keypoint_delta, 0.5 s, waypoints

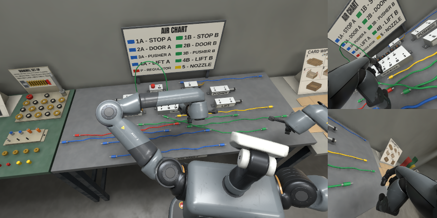R 593 733 471, 22 98 1, 64 -15 76, 10, tips 17 28 108, 26 65 109, 6 44 75, -13 41 66. L 98 735 564, -8 99 8, 27 10 -96, 29, tips 17 -15 108, 27 -78 109, 6 -44 75, -13 -40 66. Base. Camera 854, -2 77 64, 100 3 0

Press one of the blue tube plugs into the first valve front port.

R497500504499501495504499502t500500500i500501500m500500499r500500500 L497501500502500496499499504t500500499i500500500m500500500r500500499 B550503582
